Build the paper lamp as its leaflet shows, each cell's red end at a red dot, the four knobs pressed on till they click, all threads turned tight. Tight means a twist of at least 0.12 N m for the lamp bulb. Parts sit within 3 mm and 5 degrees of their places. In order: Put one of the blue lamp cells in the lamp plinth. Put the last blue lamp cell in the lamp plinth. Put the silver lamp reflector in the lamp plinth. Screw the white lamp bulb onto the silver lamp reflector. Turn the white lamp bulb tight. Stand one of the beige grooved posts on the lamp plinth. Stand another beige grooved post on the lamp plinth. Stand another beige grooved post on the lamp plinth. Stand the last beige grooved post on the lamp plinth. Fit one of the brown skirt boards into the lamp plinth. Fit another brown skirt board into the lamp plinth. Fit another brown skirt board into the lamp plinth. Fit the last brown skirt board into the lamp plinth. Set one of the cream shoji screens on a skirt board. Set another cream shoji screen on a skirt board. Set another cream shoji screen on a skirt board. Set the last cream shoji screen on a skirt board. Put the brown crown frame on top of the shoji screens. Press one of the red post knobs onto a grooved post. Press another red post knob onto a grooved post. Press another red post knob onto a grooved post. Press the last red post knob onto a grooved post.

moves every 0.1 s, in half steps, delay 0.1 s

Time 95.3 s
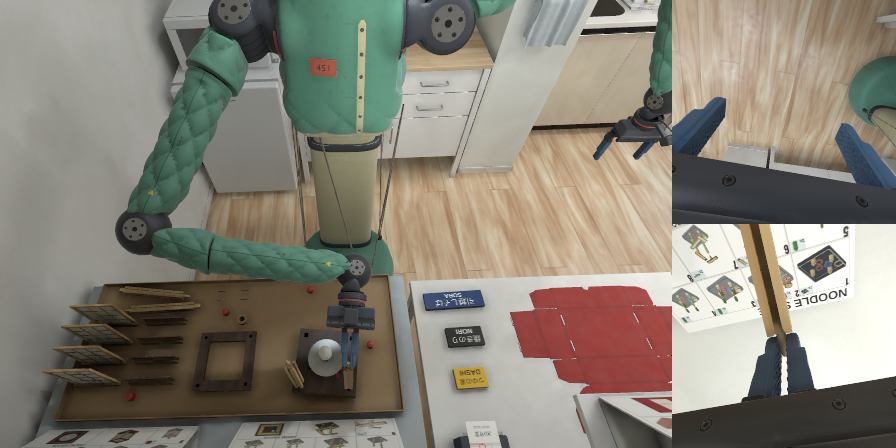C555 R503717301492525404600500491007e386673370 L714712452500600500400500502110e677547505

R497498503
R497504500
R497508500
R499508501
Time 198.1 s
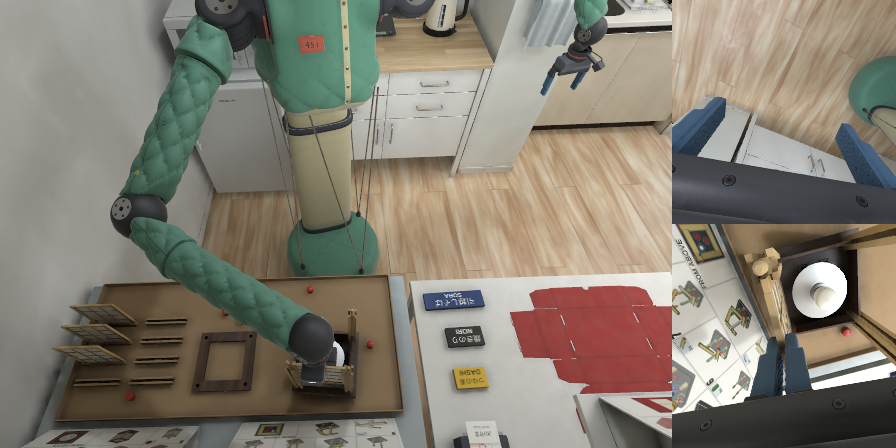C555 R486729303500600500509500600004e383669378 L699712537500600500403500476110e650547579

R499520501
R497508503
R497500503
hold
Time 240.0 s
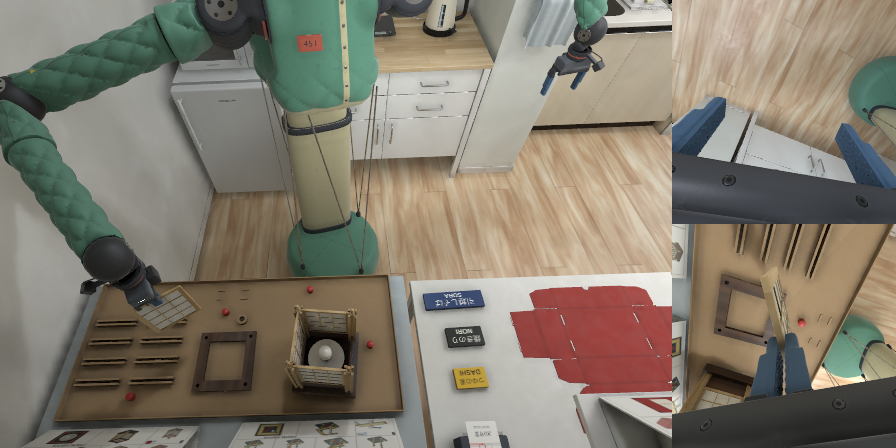C555 R392709339500600503444498583004e310635432 L699711537500600500403500477110e650548579

R614456482501474499500
R613456481500474497500
R614458482500474497500
R611458482500474500500e570528417
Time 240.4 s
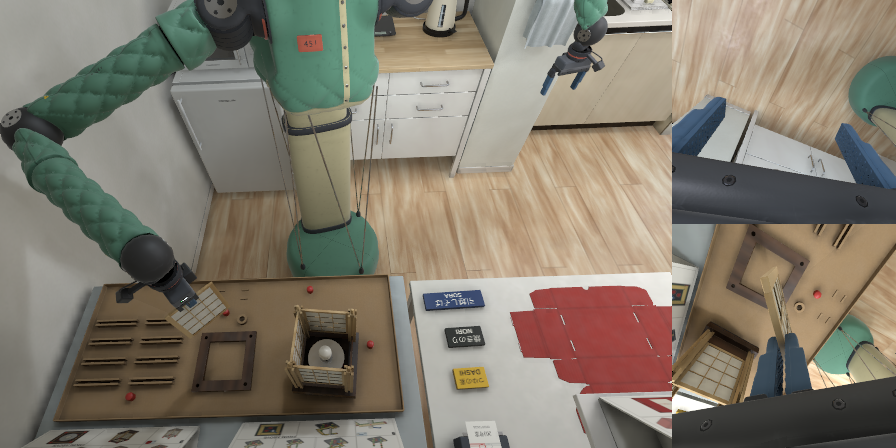C555 R420699334500600503427498568004e322644416 L699712537500600500403500477110e650548579

R615456481500474500500e580528413
R610456481501476499500e583526419
R611458482501474499500e588522419
R610458481500474497500
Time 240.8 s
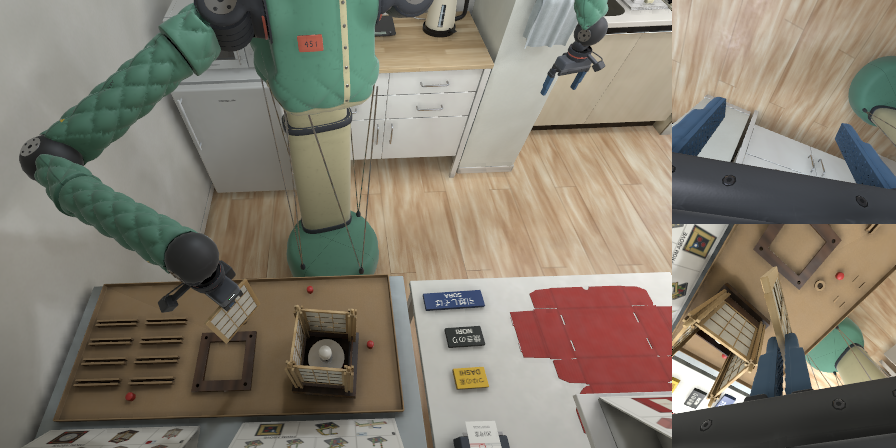C555 R445690329500600504415498553004e338649398 L699712537500600500403500477110e650548579

R614456482500474497500
R613456481500474497500
R611456482499476499500
R610458483500476500500
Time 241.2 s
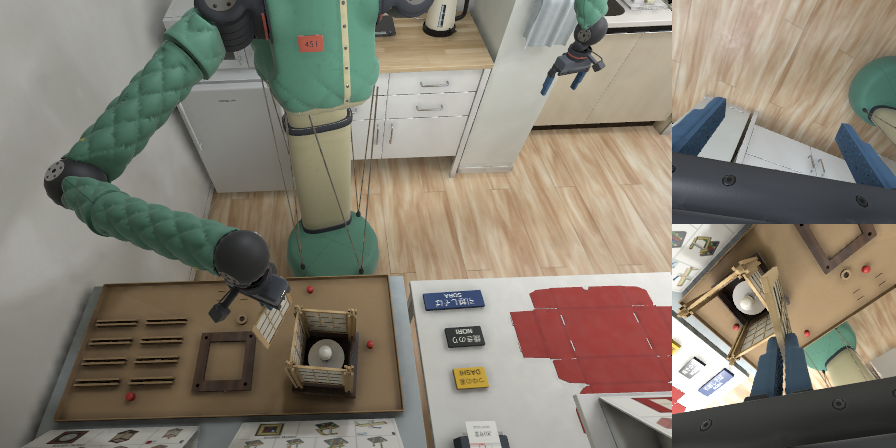C555 R467682325500600505407498538004e359651383 L699712537500600500403500477110e650548579

R611458482501474499500
R611460482500474497500e609480441
R608470482500476497500e601458445
R598486483500478497500e594460454
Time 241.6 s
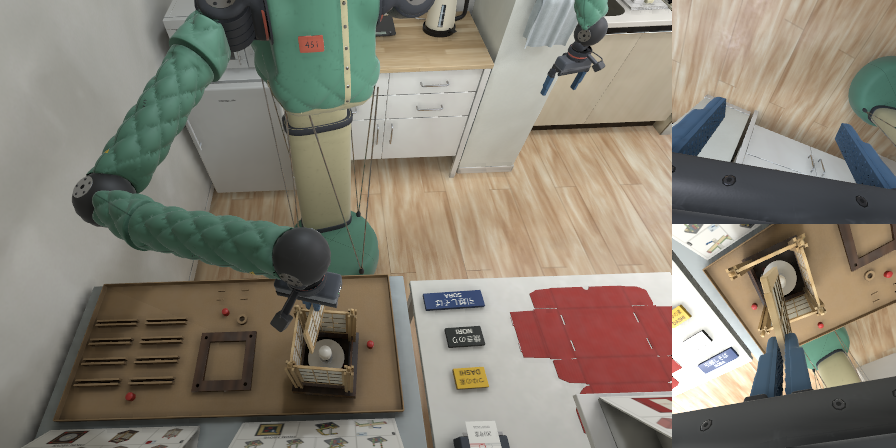C555 R492675320500600506402499520004e380646370 L699712537500600500403500477110e650547579

R577510486500482497500
R548532494499488499500
R523542498499494499500
R503538500
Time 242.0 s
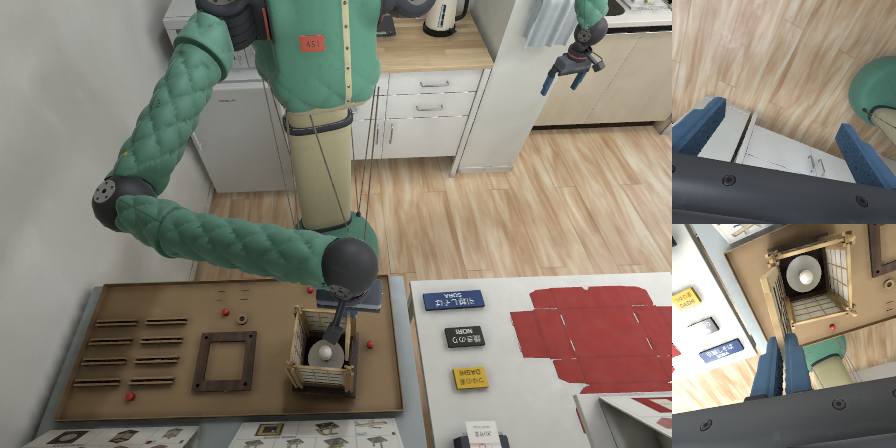C555 R505680317500600506400499510004e390646366 L699712537500600500403500477110e650547579

R496522501
hold
hold
hold
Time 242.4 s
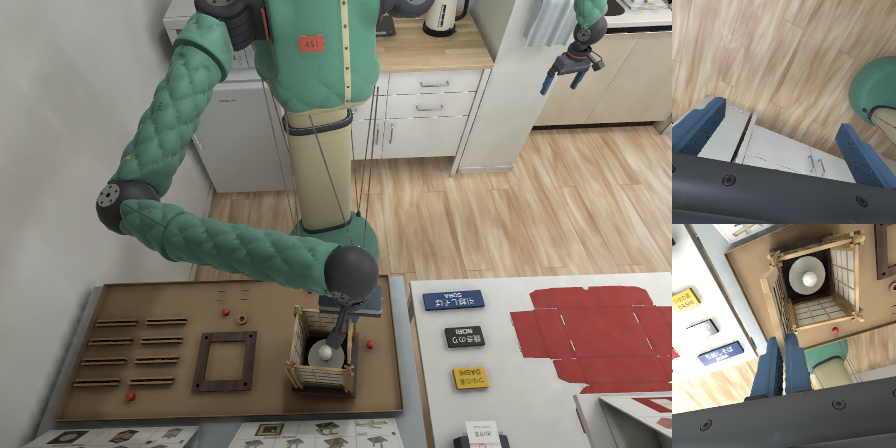C555 R505683317500600506400500510004e391647367 L699711537500600500403500476110e650547579

R497498503
hold
R491498502
R491498502
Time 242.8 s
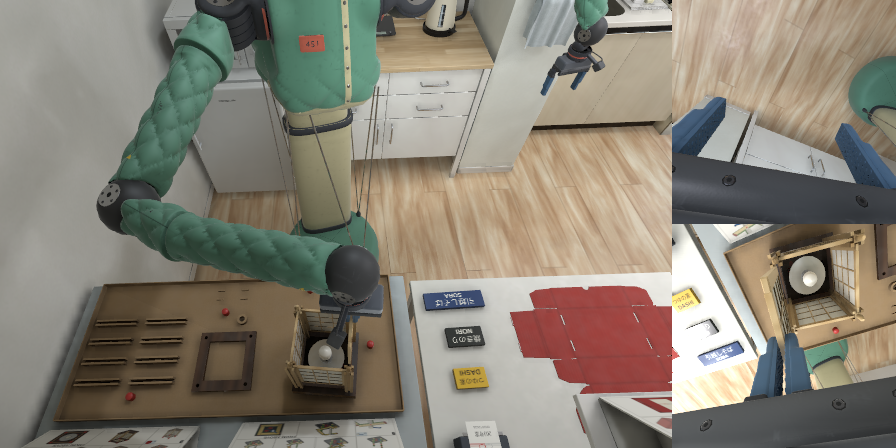C555 R505684317500600505400500510004e390647367 L699712537500600500403500476110e650547579

hold
hold
hold
R497498503500498500500
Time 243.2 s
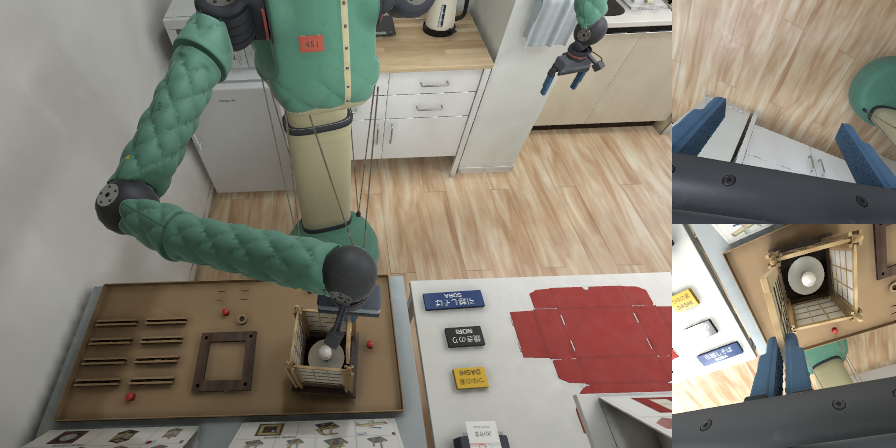C555 R504684317500600506400500510004e390647367 L699711537500600500403500477110e650547579

R498500504
R498502504
R497504506
R496506504
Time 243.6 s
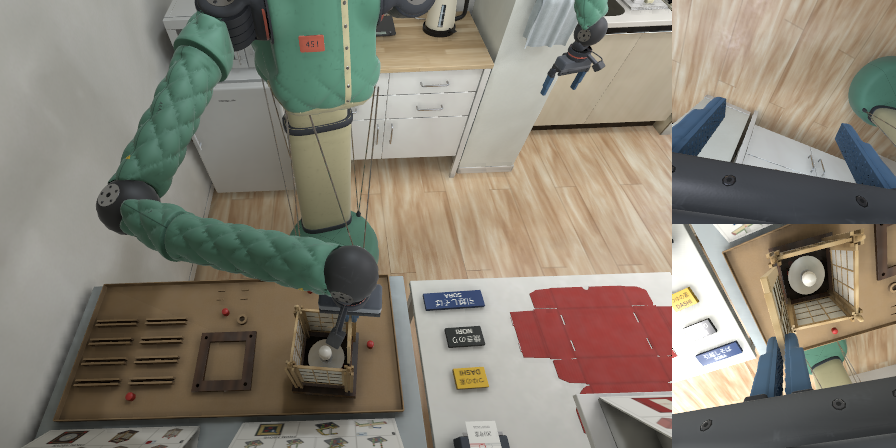C555 R505685318500600506400500509004e390648367 L699712537500600500403500476110e650547579

R496506501
R497506500
R499506501
R497508503
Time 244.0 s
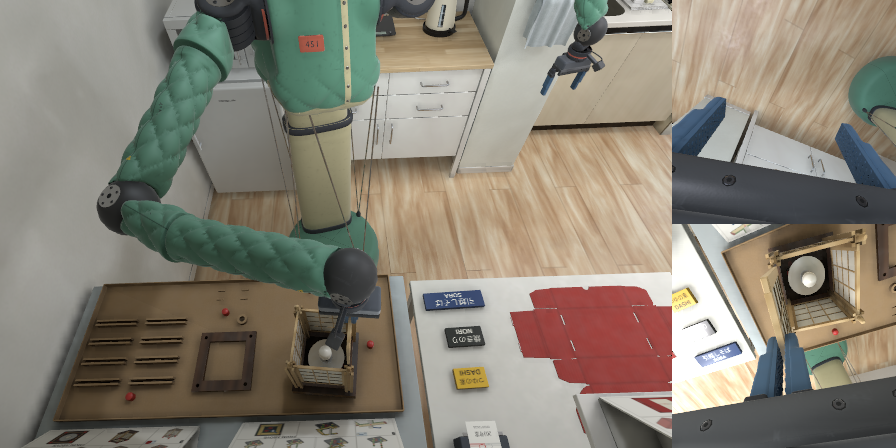C555 R504687318500600506400500509004e390649367 L699712537500600500403500477110e650547579

R497508503
R497506503
R497506503
R497508503
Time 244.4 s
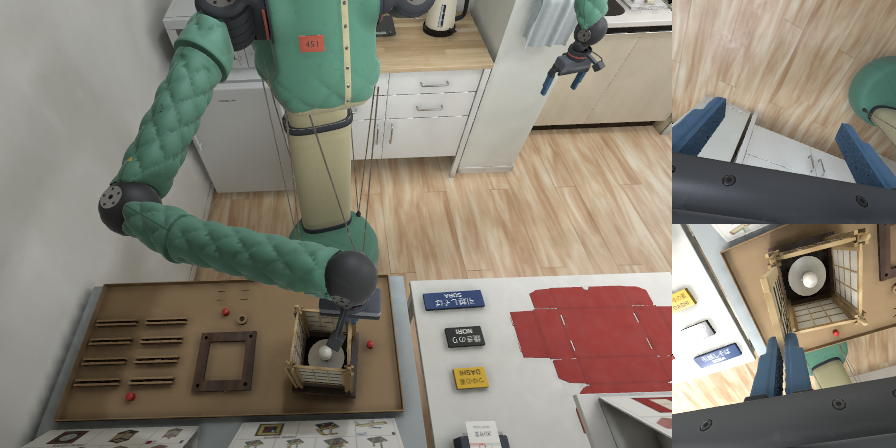C555 R504689318500600506400500509004e390650368 L699712537500600500403500476110e650547579

R497508503
R496506501
R496504498
R497504497499500499500
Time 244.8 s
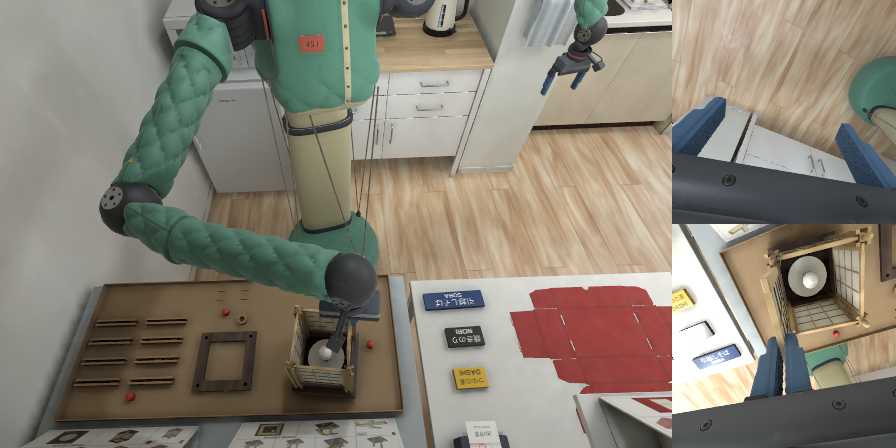C555 R504691317500600506400500509004e390651368 L699712537500600500403500476110e650547579

R499504501
R497504506494500500500
R497504508
R497504511494500500500
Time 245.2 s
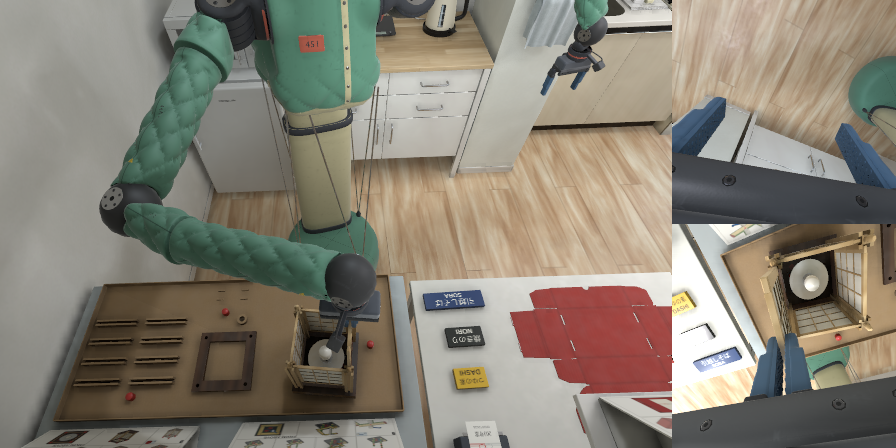C555 R504693318500600502400500509004e389651369 L699712537500600500403500476110e650547579

R498502513494500500500
R498500510
hold
hold
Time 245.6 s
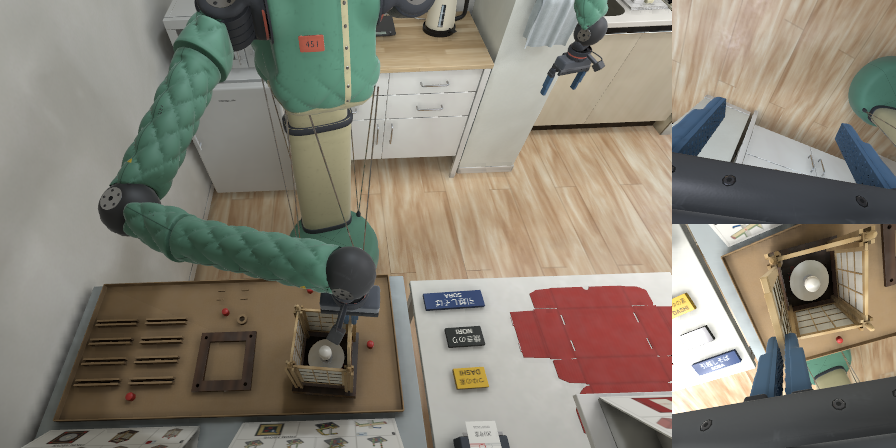C555 R505693320500600500400500509004e388652369 L699712537500600500403500476110e650547579

hold
hold
hold
R499496501
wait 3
R496520501
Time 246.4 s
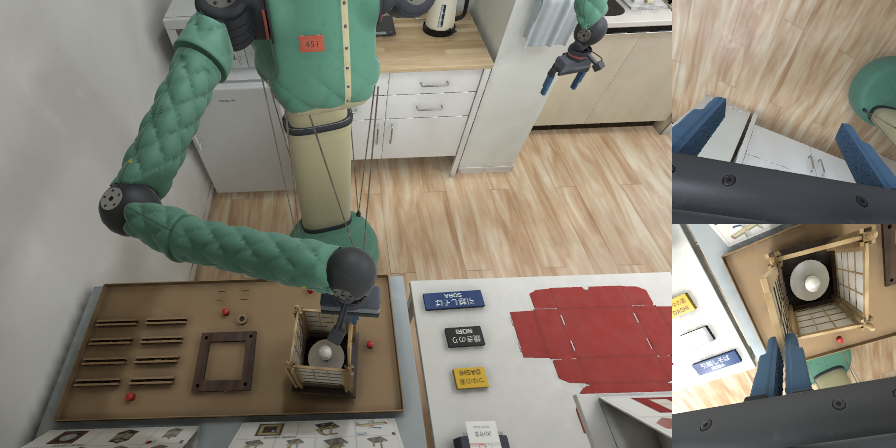C555 R505693319500600500400500509004e388652369 L699712537500600500403500476110e650547579

R496546501
R497566503
R497572503
R499578501497498500500e511528506
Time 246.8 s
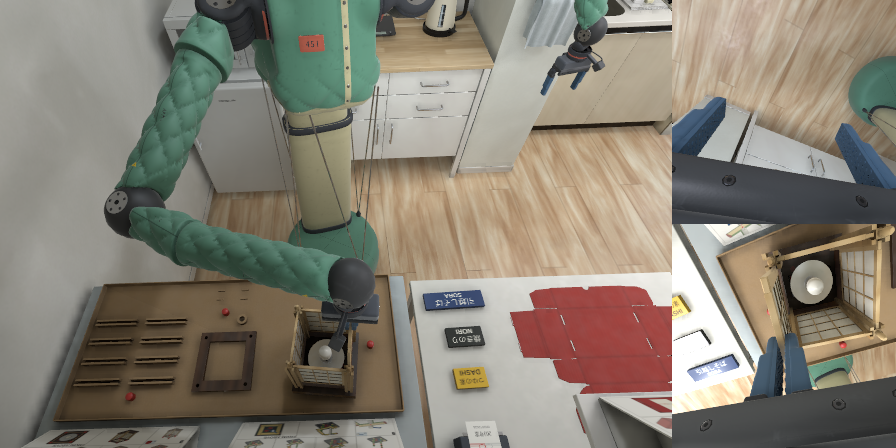C555 R505706320500600501400500509004e389658371 L699712537500600500403500476110e650547579

R497578500
R496574501
R497572503
R497558503
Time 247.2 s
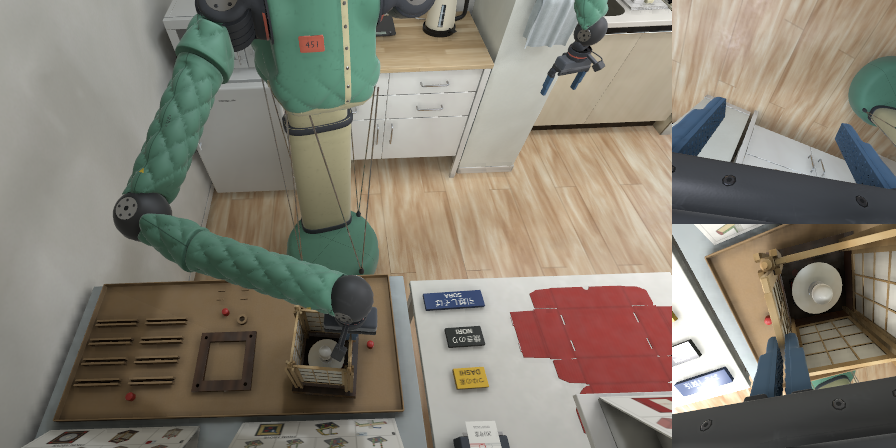C555 R505723319500600500400500508004e389664373 L699712537500600500403500476110e650547579

R496540501
R496528501
R497520503
R499508501
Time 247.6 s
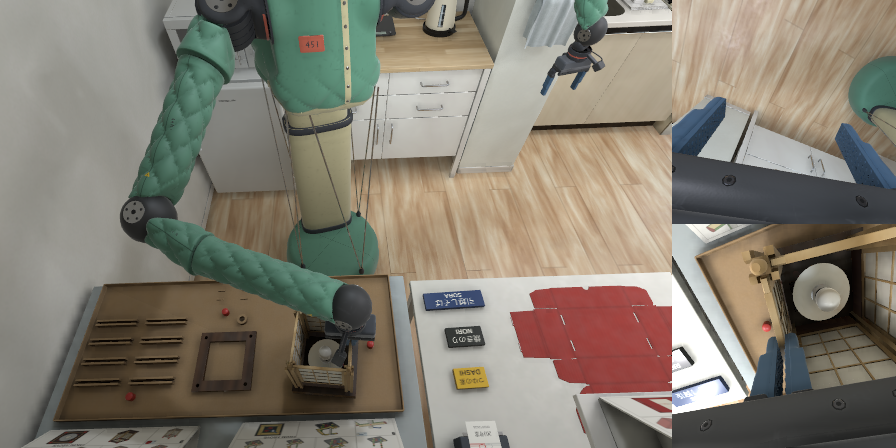C555 R505731319500600499400500508004e390667374 L699712537500600500403500476110e650547579

hold
hold
R496500501500500500513
hold
R497500503
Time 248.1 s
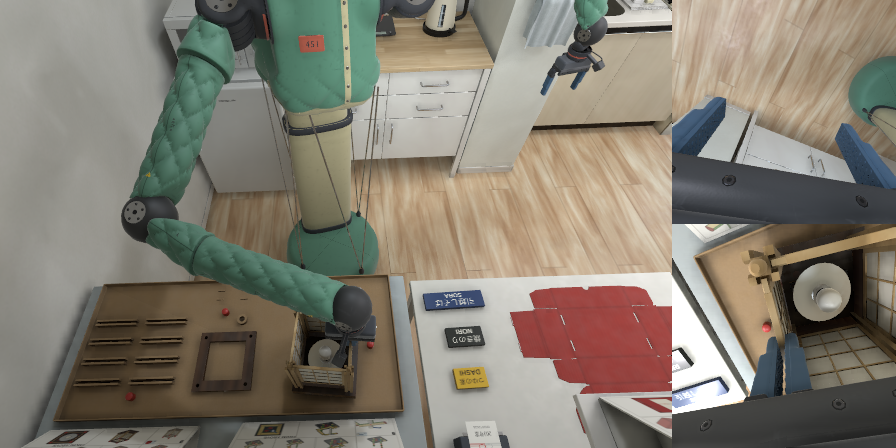C555 R505731319500600500400500508010e390667374 L699712537500600500403500476110e650547579

hold
R499492501
R497474503
R497454503500500500532
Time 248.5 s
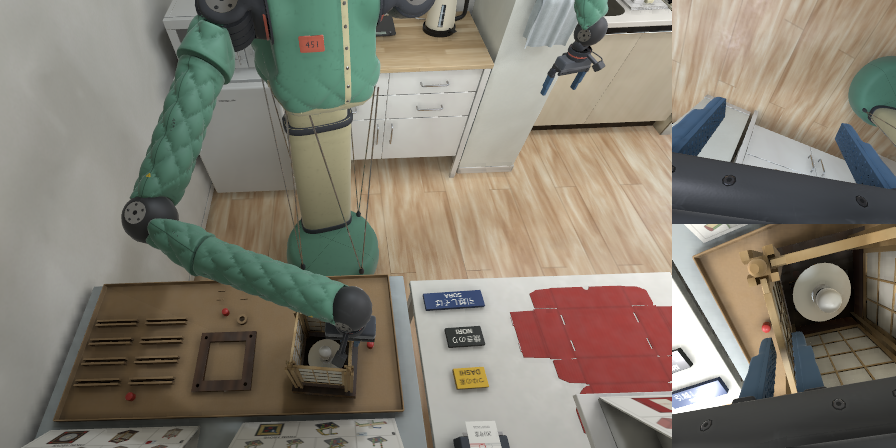C555 R505730319500600500400500508017e390667374 L699712537500600500403500477110e650547579

R493448501
R487452501
R463464504
R436474504500498500500
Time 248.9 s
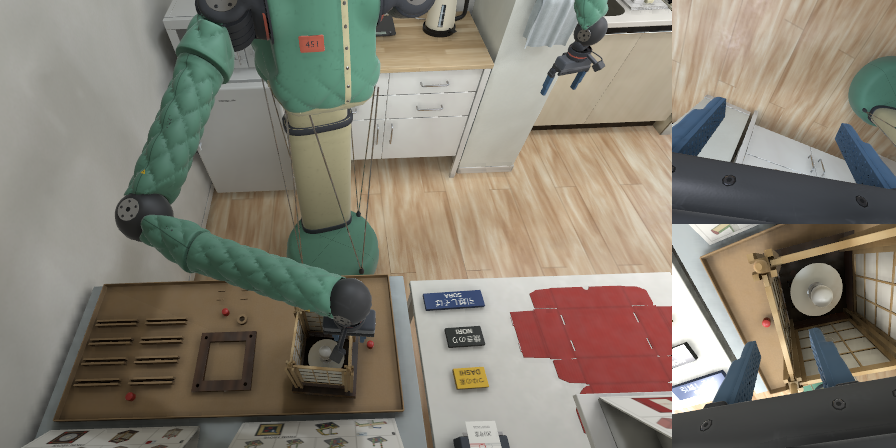C555 R503721320500600500400500508049e386663374 L699712537500600500403500476110e650547579

R405484506
R386492507500498500500e417480528
R378496506
R381498506501498499500
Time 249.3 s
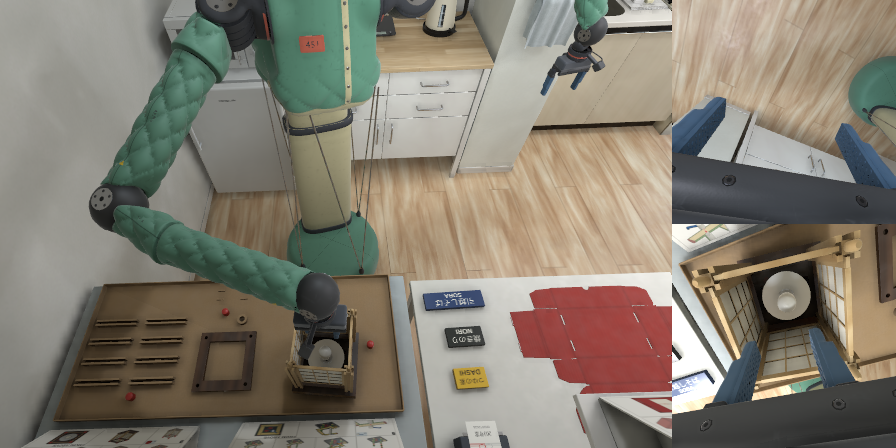C555 R482718321500600499400500507049e367659381 L699711537500600500403500477110e649547579

R378502509500496500500
R379504508
R381504506500498500500
R381512506
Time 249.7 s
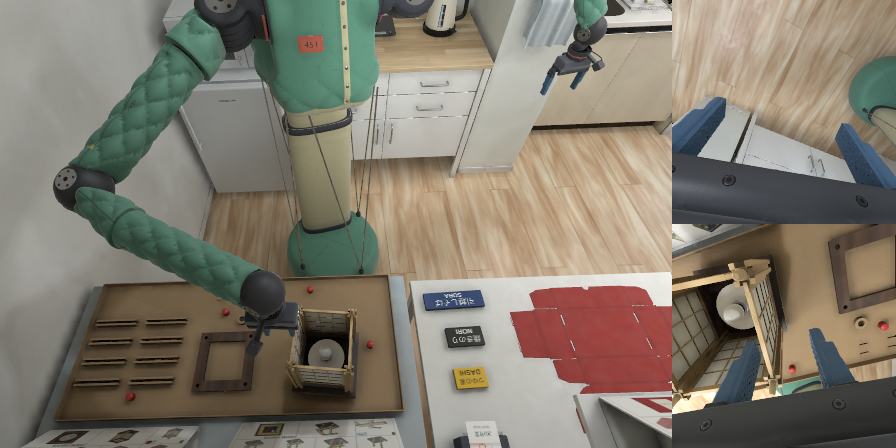C555 R456719322500600499400500505049e347654392 L699712537500600500403500476110e650548579

R389532507500496500500
R401552504e454492539
R419578504501496501500e472502529
R448594502
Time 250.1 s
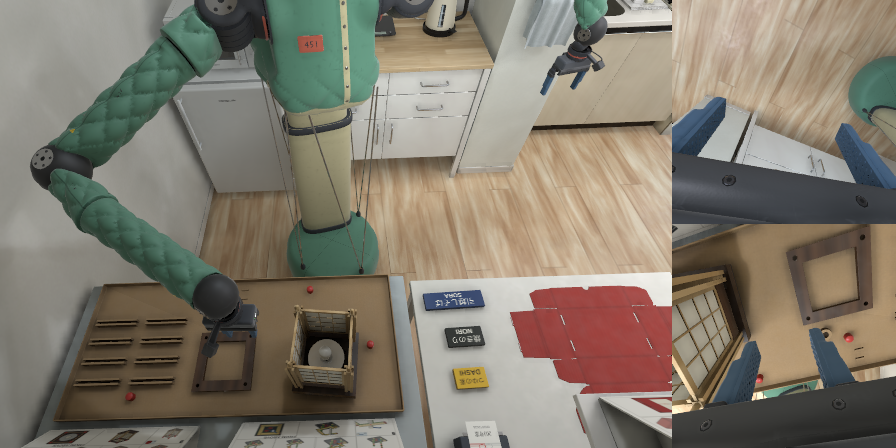C555 R432730324500600499400500502049e336652402 L699711537500600500403500476110e650548579

R470614503500498500500
R487616501499498499500
R496616501500498500500
R497614503500498500500
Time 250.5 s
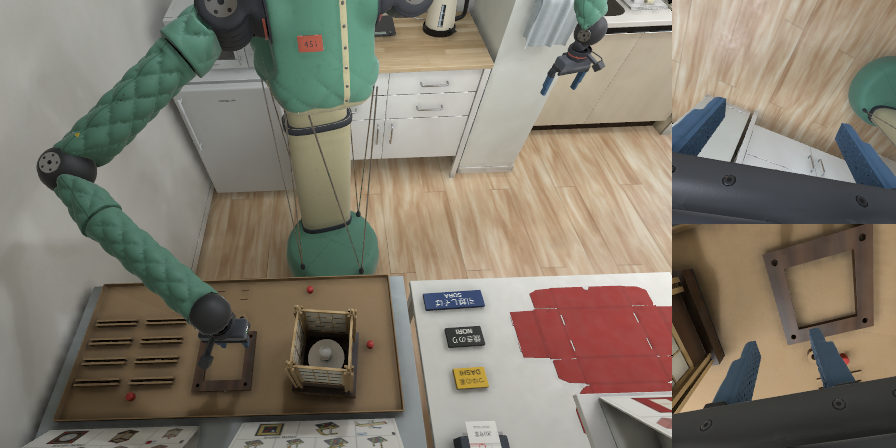C555 R428753324500600500400500500049e338662404 L699712537500600500403500477110e650548579

R497608503
R496596501497498500500
R499570501
R497546503
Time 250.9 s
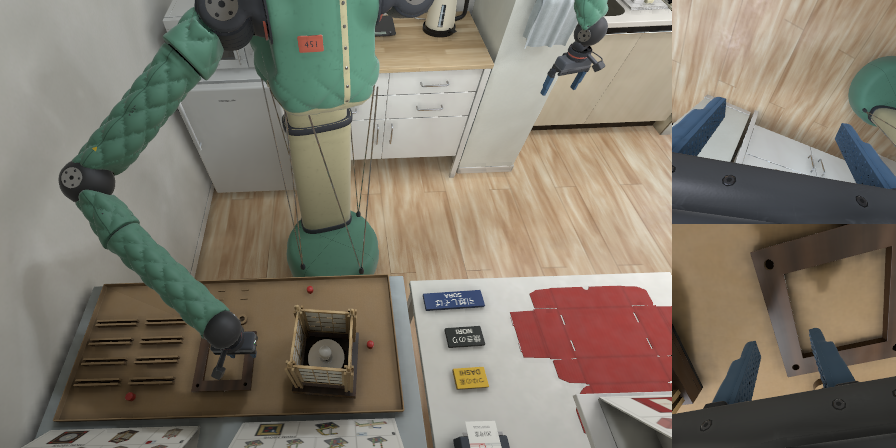C555 R428777324500600500400500499049e344671404 L699712537500600500403500477110e650548579

R499520501e514508492
hold
hold
hold
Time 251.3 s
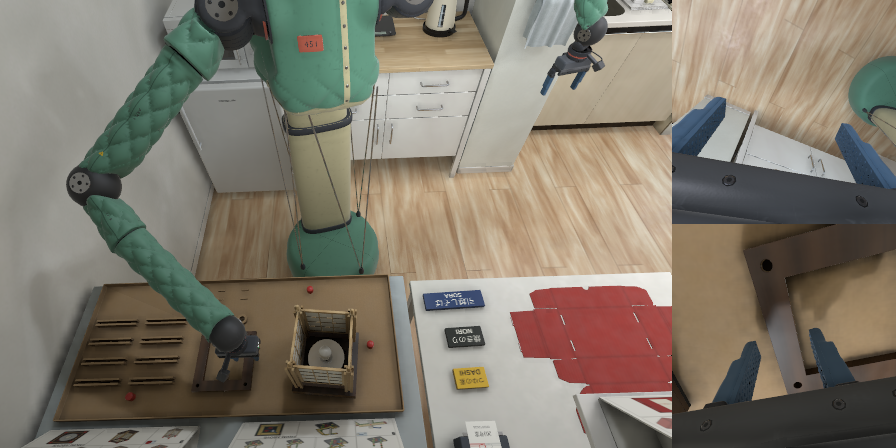C555 R428780324500600500400500499049e345671403 L699712537500600500403500477110e650548579

R497512503
R497526503500498500500
R497530503
R497522500
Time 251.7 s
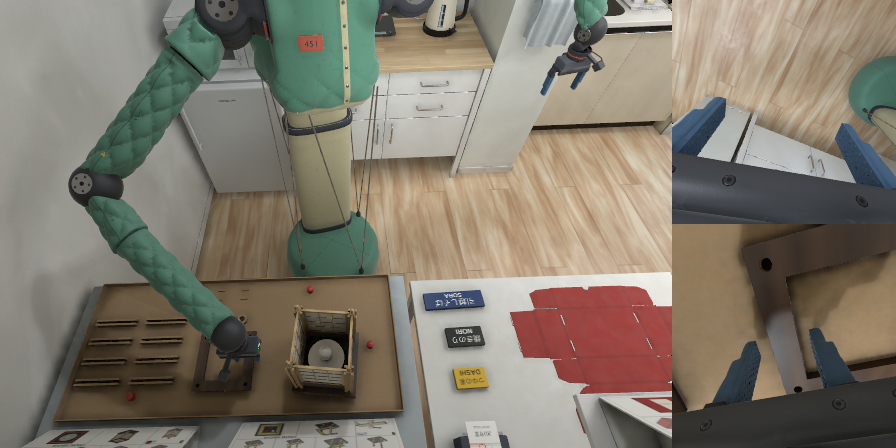C555 R428784324500600500400500498049e346673403 L699712537500600500403500476110e650548579

R499514501
hold
hold
R497498503500500500460
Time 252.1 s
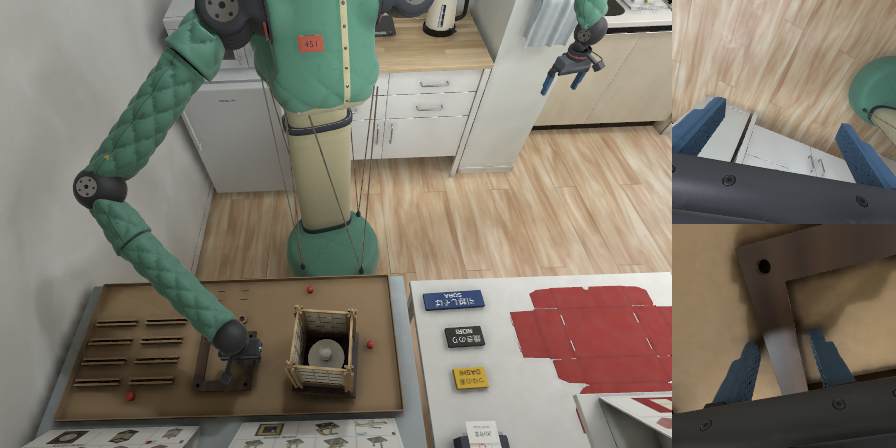C555 R428786324500600500400500498049e347674403 L699712537500600500403500477110e650548579

R497498503501500499460
R499498501501500499460
R499498501500500500465
hold
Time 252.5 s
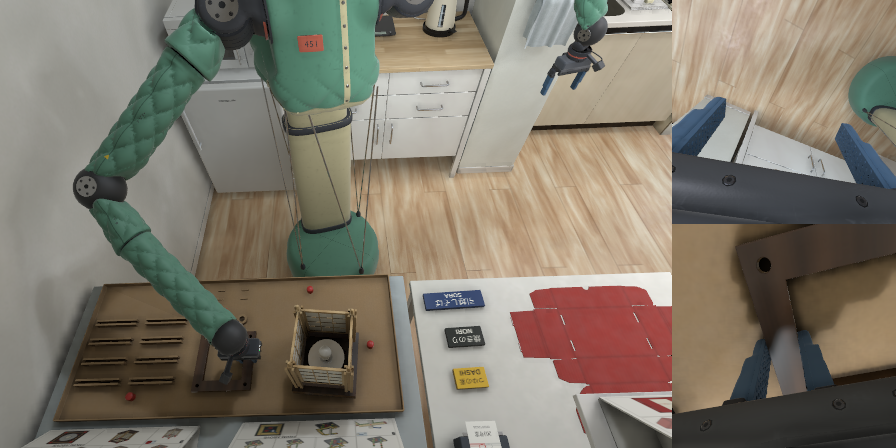C555 R428786324500600500400500498028e347674403 L699712537500600500403500477110e650548579

hold
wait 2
R497474500
R497448500
R497418500
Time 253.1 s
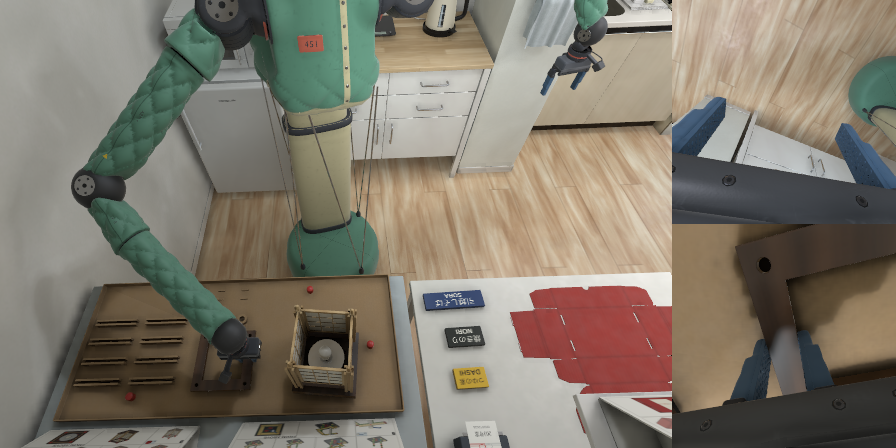C555 R428781324500600500400500498028e345672403 L699712537500600500403500477110e650548579

R497396503500502500500
R499380501500504500500
R497378503e476450495
R500372500500502500500e479448492
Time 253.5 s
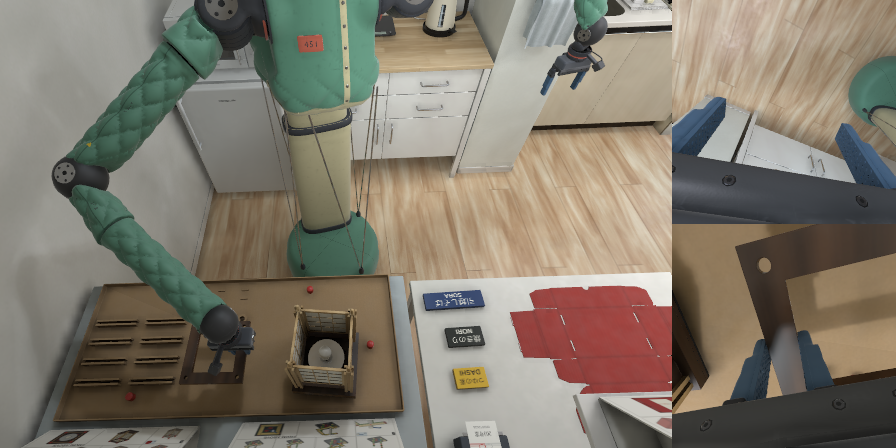C555 R428754324500600499400500500028e338662404 L699712537500600500403500476110e650548579

R506376500500502500500
R521376499501504499500
R544384500
R571404497501504501500
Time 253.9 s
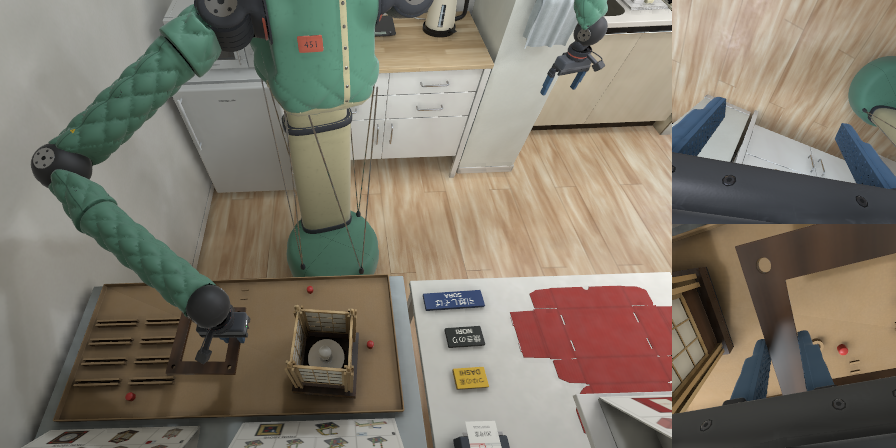C555 R433731324501600500400501502028e336654402 L699711537500600500403500476110e650548579

R594424495
R609446495500502500500e575510439
R615464495500502500500e582510438
R619474496500504500500
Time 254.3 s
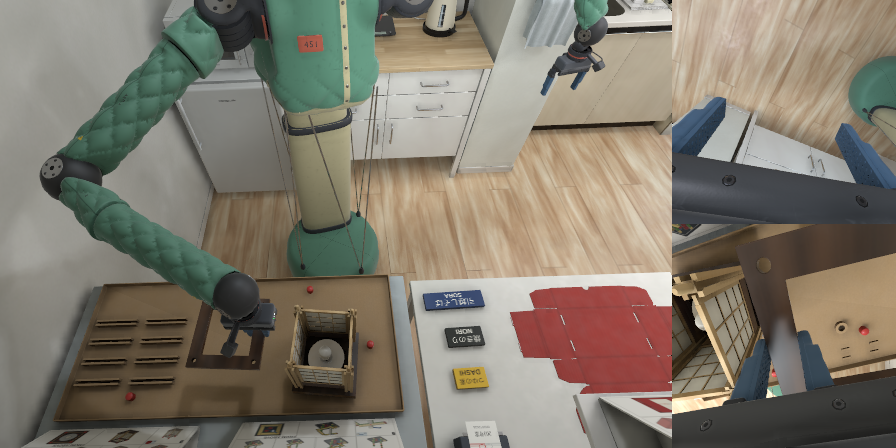C555 R459719322500600500400500505028e350655391 L699712537500600500403500477110e650548579

R622474497
R622476497
R616478496500502500500
R616482496500504500500
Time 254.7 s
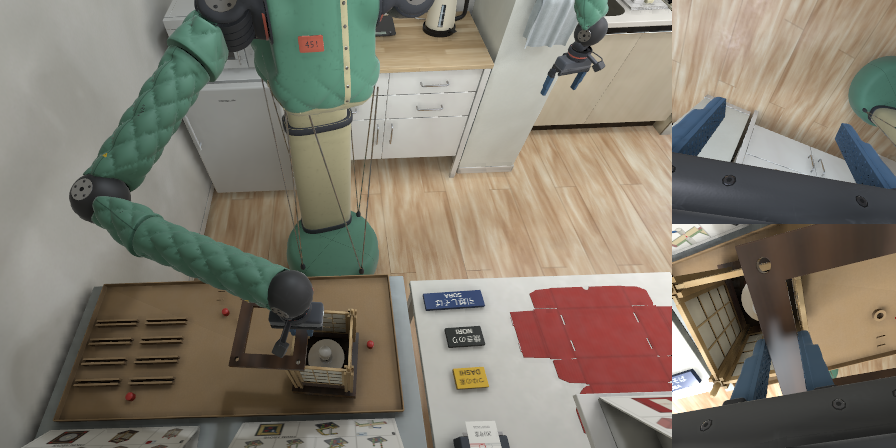C555 R483715321500600501400500507028e370658379 L699712537500600500403500477110e650547579

R609486497
R592496497497502500500
R567508499e572506478
R534520501
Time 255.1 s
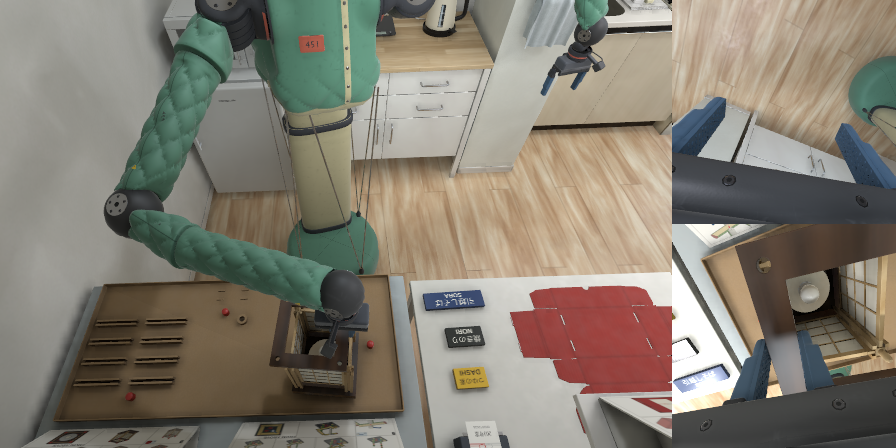C555 R504715319500600500400500508028e388660372 L699712537500600500403500477110e650547579

R507524502
R497514503
R496502501500502500500
hold
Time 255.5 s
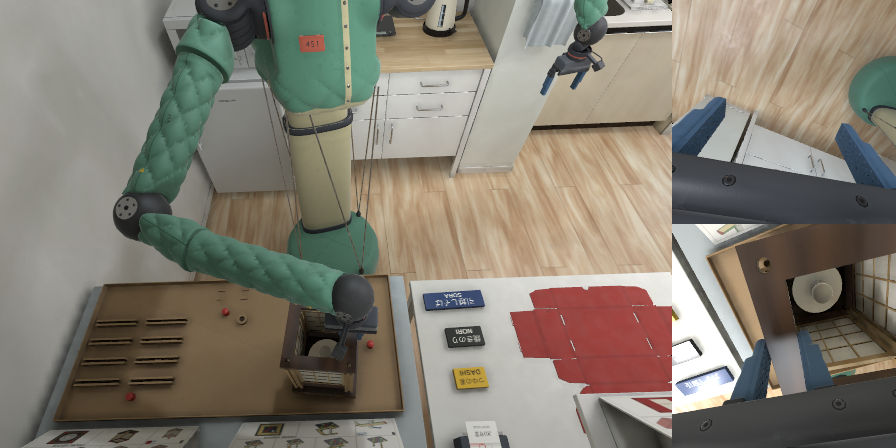C555 R505718319500600500400500509028e389662372 L699711537500600500403500476110e650547579

hold
hold
hold
R497498503
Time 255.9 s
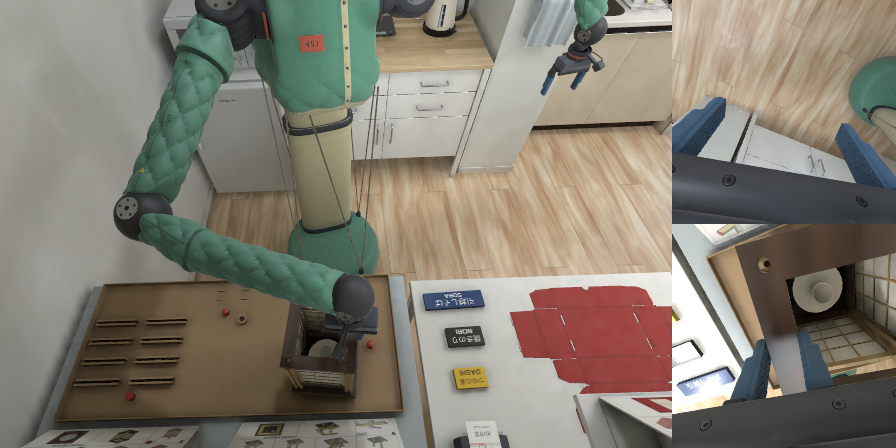C555 R505718319500600500400500509028e389662372 L699712537500600500403500476110e650547579

R497502503503498500500
R496506501
R496506501
R497506503
